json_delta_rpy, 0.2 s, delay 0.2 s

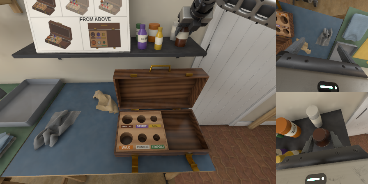R 680 -215 401, 67 2 -74, 3 -100 0, 52. L 292 386 382, 0 0 -100, -3 100 0, 110. Base. Head 0 45. Camera 121 0 560, 71 0 -71, 0 -100 0

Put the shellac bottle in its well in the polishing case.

{"right": {"position": {"x": -14.5, "y": 3.1, "z": 8.6}, "rotation": {"roll": -0.1, "pitch": 0.2, "yaw": 1.1}, "grip": 0.44}, "left": {"position": {"x": -0.5, "y": -0.1, "z": -0.2}}}
